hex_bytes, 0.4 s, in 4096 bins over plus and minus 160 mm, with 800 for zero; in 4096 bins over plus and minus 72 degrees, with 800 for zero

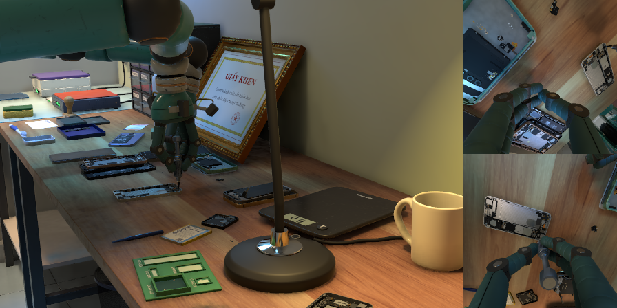R -119 330 1227, 1 100 0, 76 -1 65, 3, tips 0 -9 145, 12 9 146, -12 13 145. L -137 353 1381, -20 95 -23, -34 -29 -90, 0, tips 0 6 145, 12 -4 146, -12 -3 146. Base. Camera 391, -1 25 97, 100 2 0

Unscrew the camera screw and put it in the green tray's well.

7FE7FB7FF7FF7FD7D9FFF800800800800800800800800800800800800800800800FFF800800800800800800800800800800800800
